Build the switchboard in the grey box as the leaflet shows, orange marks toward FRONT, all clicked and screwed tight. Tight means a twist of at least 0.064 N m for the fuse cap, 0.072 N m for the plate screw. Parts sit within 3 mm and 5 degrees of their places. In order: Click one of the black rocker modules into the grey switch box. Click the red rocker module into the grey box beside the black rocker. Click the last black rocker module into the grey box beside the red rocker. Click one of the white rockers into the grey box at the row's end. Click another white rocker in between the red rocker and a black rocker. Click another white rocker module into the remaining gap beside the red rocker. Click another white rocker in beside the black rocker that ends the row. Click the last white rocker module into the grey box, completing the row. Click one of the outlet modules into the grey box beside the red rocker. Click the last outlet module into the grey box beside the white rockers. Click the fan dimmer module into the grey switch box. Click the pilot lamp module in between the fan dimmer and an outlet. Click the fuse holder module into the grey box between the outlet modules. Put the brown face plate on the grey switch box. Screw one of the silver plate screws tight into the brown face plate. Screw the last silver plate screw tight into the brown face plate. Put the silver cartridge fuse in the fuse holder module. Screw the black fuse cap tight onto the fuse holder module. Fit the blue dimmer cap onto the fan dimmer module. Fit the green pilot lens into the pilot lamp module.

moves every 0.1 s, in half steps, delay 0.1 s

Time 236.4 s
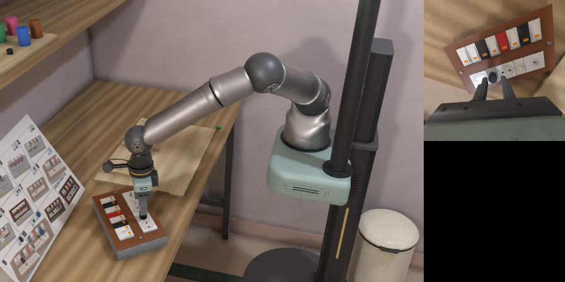C532 R456730524499600500477500597029e533624530

R511490618500484500514
R512496622500482500500
R512500619501480499500
R512500622501478499500
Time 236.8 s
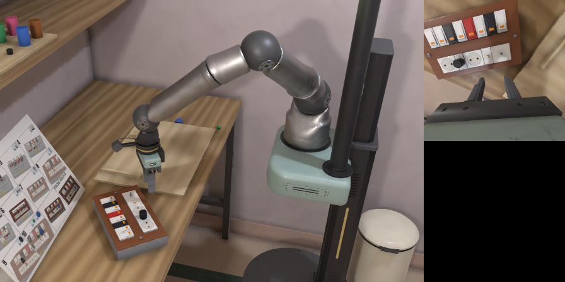C532 R458727548499600500464500593043e531614541

R514500624500476500500
R514500621500474500500
R512500622501474499500
R512500625501474499500e475486564
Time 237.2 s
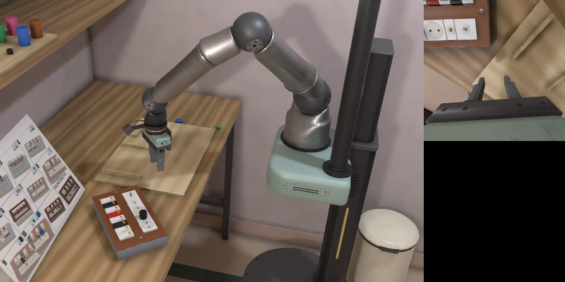C532 R461727572500600500449500586043e526608555

R514498624500472500500e475488567
R512500622500472500500e476490571
R512500622500472500500e477494576
R514500624500474500500
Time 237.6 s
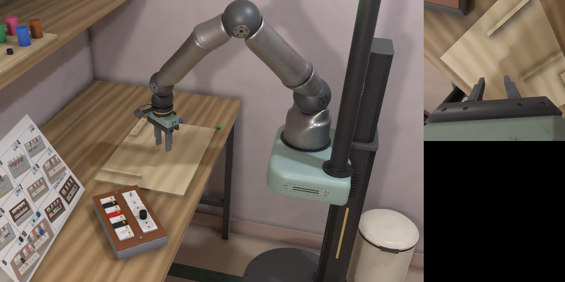C532 R464727603500600500431500572043e520605571

R514500624500474500500
R512500622500472500500
R512500622500472500500
R512498622500474500500
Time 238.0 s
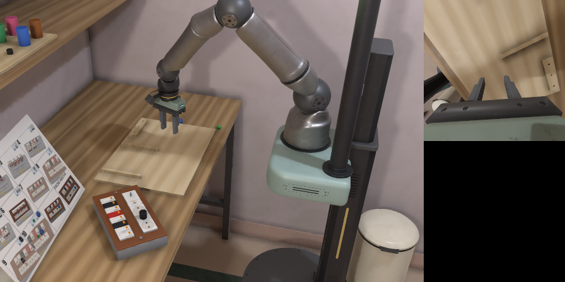C532 R467727630500600500417500556043e516605588

R512500622500476500500
R512504622501478501500
R514514621501478501500
R511536607500478500500
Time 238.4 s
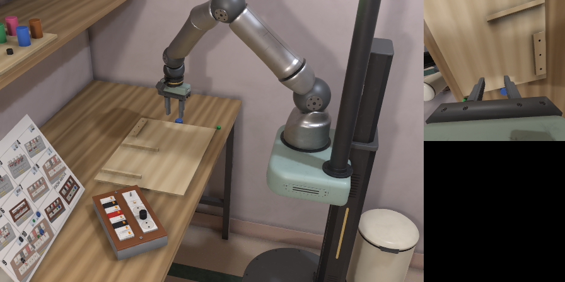C532 R470727657500600500408500539043e513608606

R508554588501478499500
R504556554501484499500
R503548521500490500500
R503528506
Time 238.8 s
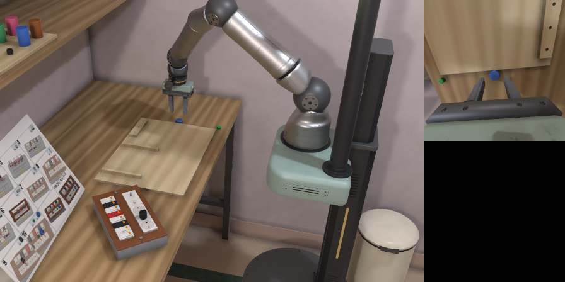C532 R472737676501600500403501524043e509617621

hold
R500500500
hold
R500502500
R500512500
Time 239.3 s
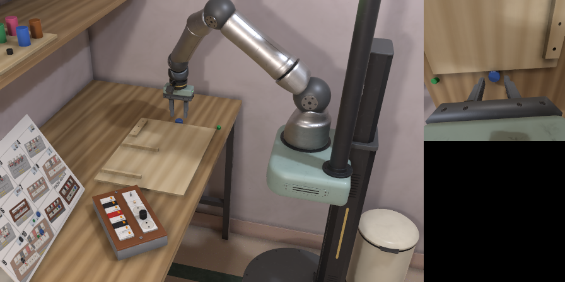C532 R472741677500600500403500523043e508619623

R499524499
R499530499501500501500
R500528500
R500518500
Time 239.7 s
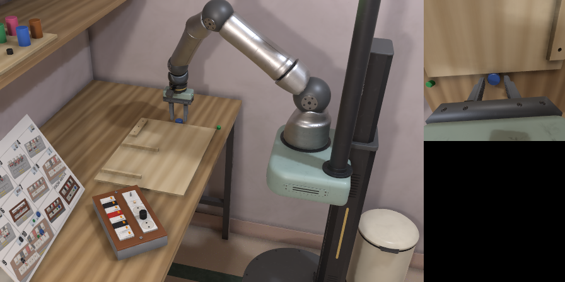C532 R472745677500600500403500523043e506621624

R499506499500500500460
R501498499500500500460
R500498500500500500471
hold
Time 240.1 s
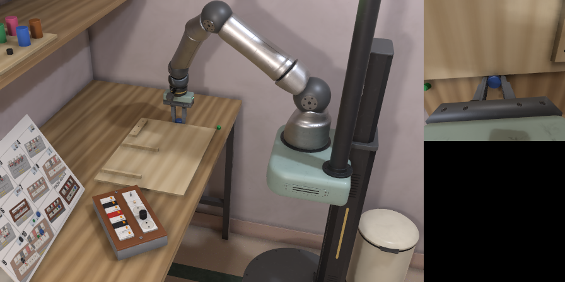C532 R472748677500600500403500523029e506623625

R500498500
R500484500
R500464497
R498438489500498500500
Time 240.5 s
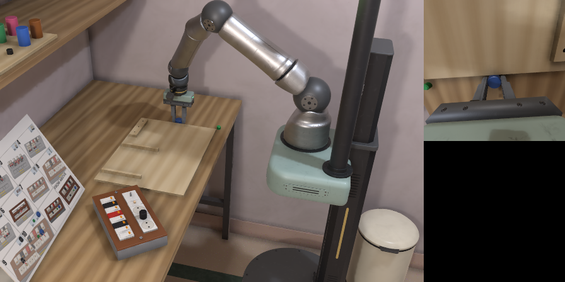C532 R472746677500600500403500523029e506622624

R493424471500496500500
R487430436500496500500
R480446402499496499500e517456421
R475468382499496499500
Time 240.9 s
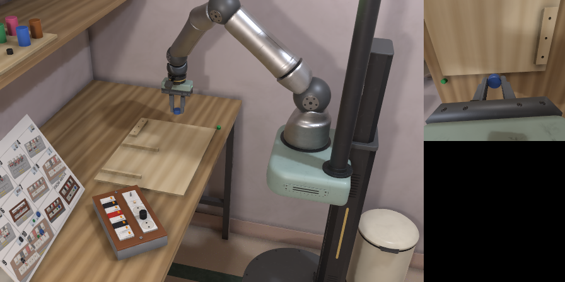C532 R471733672499600501402499521029e511612616

R472488376500496500500
R472498376500496500500
R472500373500496500500
R472502373500494500500
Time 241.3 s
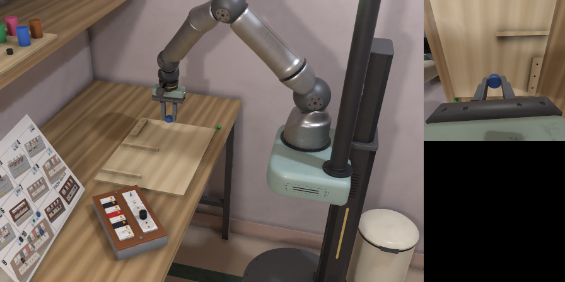C532 R464727643499600500402499517029e514606599

R472500373499494499500
R474500374499496499500
R474500374500496500500
R472500373500494500500
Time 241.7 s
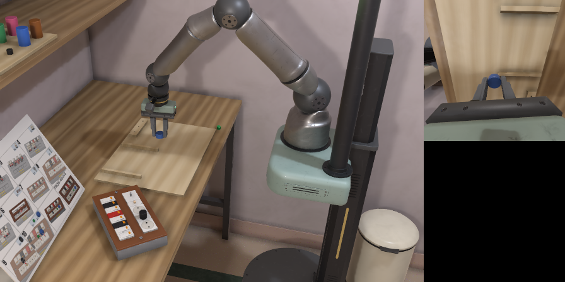C532 R458727614500600500401500514029e516605584

R472500373499494501500
R474502374499496501500
R474500374500496500500
R471500374500496500500
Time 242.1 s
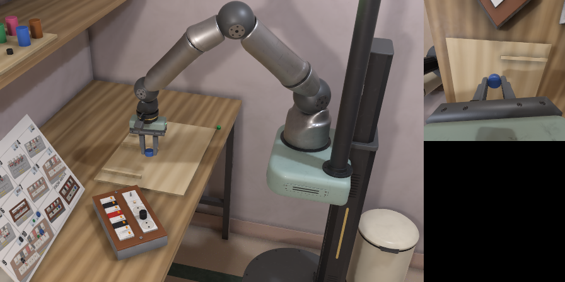C532 R453727590500600500401500510029e517608570

R472502376500496500500
R474506377500496500500
R475510387e501538445
R482516416499498501500e496536457
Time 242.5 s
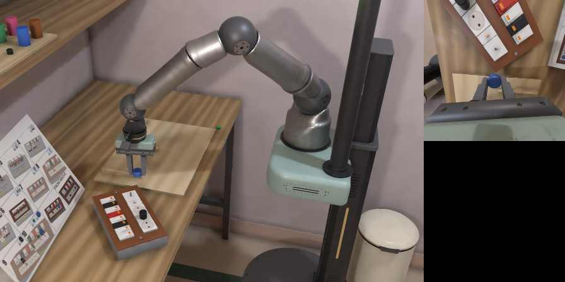C532 R446728559500600501400500507029e518614557

R489520447
R494512476497498500500
hold
hold
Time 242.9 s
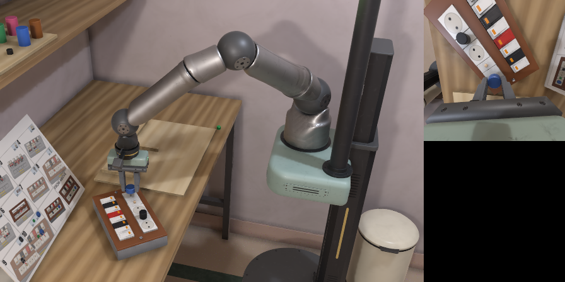C532 R443731545500600500400500506029e517620550

hold
R500504500501500501500
R499508501503500500500
R499510501
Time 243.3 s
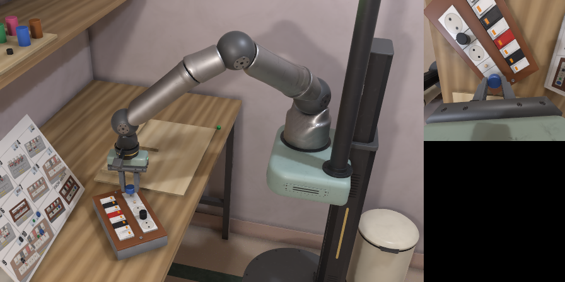C532 R443731545500600500400500505029e517620550

R500510500
R501516501
R501522501
R500532500
